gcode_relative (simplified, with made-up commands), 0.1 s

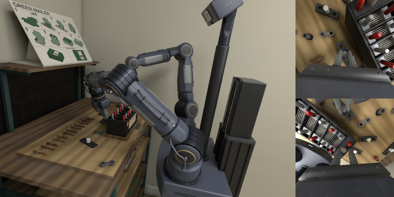R 391 -115 140, 0 0 -100, 67 -74 0, 24. L 496 -31 65, -19 -28 -94, -83 55 0, 17. Base. Camera 131 786 449, 16 -94 -29, -98 -20 10

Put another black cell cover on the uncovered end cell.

T1 G91 G1 X8.9 Y-17.9 Z-3.7 A0.0 B0.3 C-5.8 S35.7
T2 G91 G1 X-1.9 Y2.5 Z23.7 A0.0 B0.2 C8.6 S9.6
